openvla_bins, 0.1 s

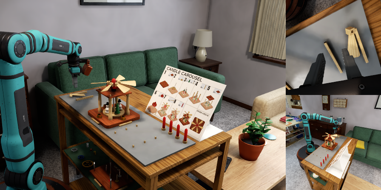R -422 -65 1666, -5 92 39, -43 -37 82, 34. Base. Camera 675, 4 -93 -36

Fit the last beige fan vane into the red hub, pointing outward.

121 134 138 127 127 128 78 128 128 128
